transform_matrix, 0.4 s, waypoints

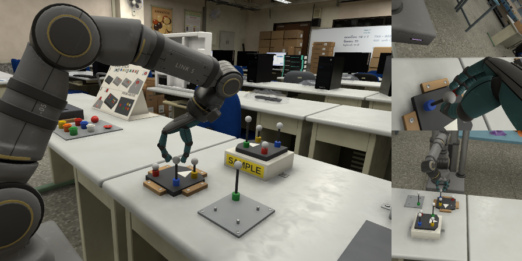R 413 25 88, 0 0 -100, -56 83 0, 24, tips 13 21 104, 18 58 106, 3 58 105. Base. Camera 34 -434 326, 67 69 -28, 72 -69 2
matrix: -0.830 -0.558 0.003 0.413 -0.558 0.830 0.002 0.025 -0.004 0.000 -1.000 0.088; gripper: 0.024; thumb: 0.013 0.021 0.104; index: 0.018 0.058 0.106; middle: 0.003 0.058 0.105
base: 0.000 0.000 0.000

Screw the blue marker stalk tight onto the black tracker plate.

matrix: -0.831 -0.557 0.002 0.414 -0.557 0.831 0.002 0.023 -0.003 0.000 -1.000 0.089; gripper: 0.011; thumb: 0.013 0.026 0.104; index: 0.018 0.048 0.106; middle: 0.003 0.050 0.105
